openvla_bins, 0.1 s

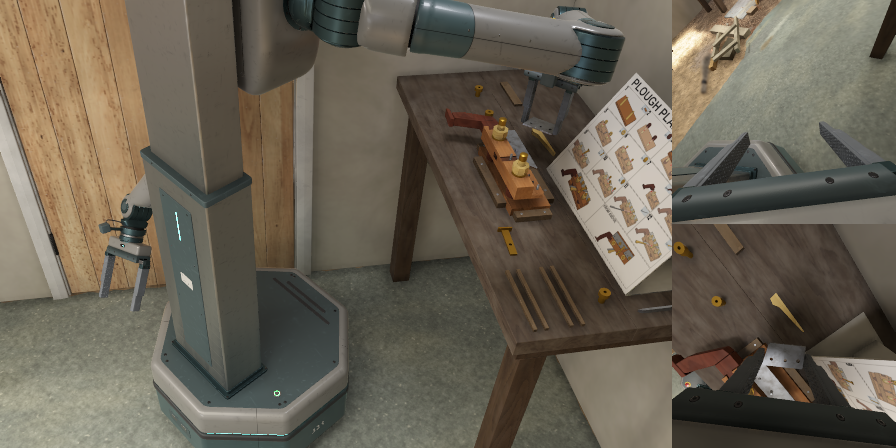R 500 -247 1688, -3 74 68, 81 42 -42, 71. L -593 208 1899, -21 98 7, -80 -21 57, 128. Base. Camera 1845, 3 -74 -67

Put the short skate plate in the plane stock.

125 136 118 126 139 138 123 128 128 128 128 128 128 255 128 128 128
